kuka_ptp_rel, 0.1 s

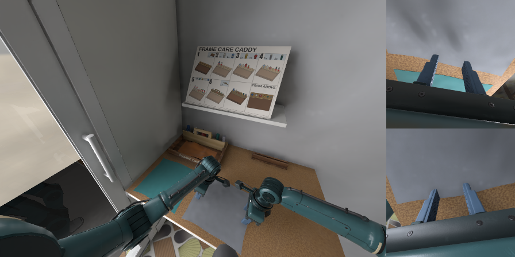R joints 50 42 -80 102 61 -70 -15, 410 -144 32, 5 16 -99, 96 -27 0, 44. L joints 33 0 -43 75 12 -105 113, 470 57 34, 5 18 -98, -96 28 0, 44. Torso joints 479. Base. Head 12 33. Camera 117 19 627, 82 17 -54, 21 -98 0

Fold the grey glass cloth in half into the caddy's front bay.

R: PTP_REL {A1 -0.13, A2 -0.08, A3 -0.06, A4 -0.30, A5 -0.07, A6 0.21, A7 -0.16}
L: PTP_REL {A1 -0.05, A2 0.02, A3 0.02, A4 -0.33, A5 -0.04, A6 0.37, A7 -0.10}
